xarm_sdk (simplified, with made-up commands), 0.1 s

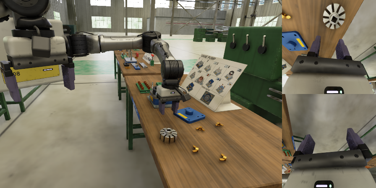R 519 -77 1131, 0 0 -100, 0 -100 0, 94. L 523 372 935, 0 1 -100, -50 -87 0, 46. Camera 911 -175 1256, -66 66 -36, 70 72 2
right.set_servo_cartesian([519.4, -77.3, 1131.4, 179.9, 0.0, 0.0])
right.set_gripper_position(850)
left.set_servo_cartesian([523.1, 372.1, 934.9, -179.8, 0.4, -29.7])
left.set_gripper_position(420)

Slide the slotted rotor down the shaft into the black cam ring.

right.set_servo_cartesian([519.2, -77.3, 1131.3, 180.0, 0.0, -0.1])
left.set_servo_cartesian([547.9, 351.6, 903.6, -179.6, 0.0, -29.2])
